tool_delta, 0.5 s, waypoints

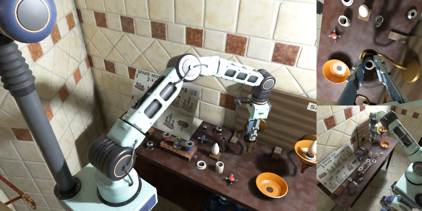R 372 818 835, 0 100 -1, 1 1 100, 27. Camera 991, -4 61 79, 100 6 0

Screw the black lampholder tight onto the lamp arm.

R500500500500500617490
